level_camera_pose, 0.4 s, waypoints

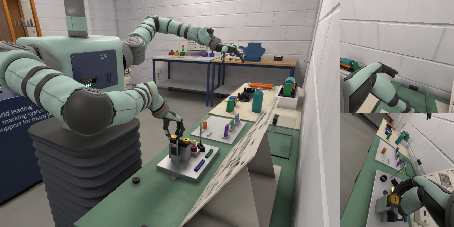R 4 363 715, -1 100 0, 91 1 40, 17, tips 9 25 103, 21 54 105, 6 55 105. L 288 129 1010, 12 64 -76, -99 0 -15, 81, tips 13 9 104, 18 -86 105, 4 -88 105. Base. Camera 469, -1 36 93, 100 2 0
R501591429499600500591501540017t500500500i500500500m500500500 L572532503512564424401500485081t500500500i500500500m500500500 B500500500

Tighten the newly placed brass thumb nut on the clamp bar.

R501591429500600500592500461001t509525490i497486495m499485493 L572532502512564424401500485081i500498500
